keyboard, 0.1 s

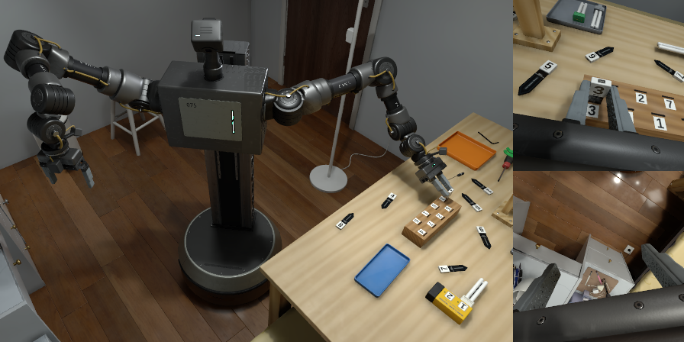R -564 858 836, 0 100 0, 99 0 -14, 110. L 709 1063 987, 56 47 -68, -77 0 -64, 24. Camera 1157, 0 70 72, 100 0 0

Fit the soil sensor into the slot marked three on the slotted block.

L> z14
